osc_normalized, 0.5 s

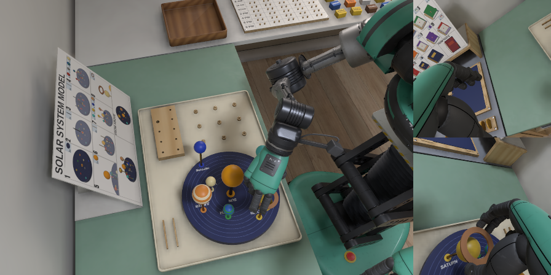R 491 7 171, -2 2 -100, 79 62 0, 53, tips 15 13 124, 24 81 126, 6 82 125, -10 41 61, -21 40 55. L 404 252 320, 0 -1 -100, -100 -1 0, 96, tips 15 12 123, 21 -106 124, 4 -106 125, -12 -107 122, -28 -104 102. Base. Camera 717 257 911, -17 -52 -84, -94 34 -2

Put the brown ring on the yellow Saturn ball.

[0.000, -0.001, -0.103, 0.031, 0.008, 0.000, 0.20, 0.006, 0.004, 0.001, 0.000, 0.000, 0.000, 0.000, 0.000, 0.000, 0.000, 0.000, 0.000, 0.000, 0.000, 0.000, 0.000, 0.000, 0.000, 0.000, 0.000, 0.000, -1.00, 0.000, 0.000, 0.000, 0.000, 0.000, 0.000, 0.000, 0.000, 0.000, 0.000, 0.000, 0.000, 0.000, 0.000, 0.000, 0.000, 0.000, 0.000]
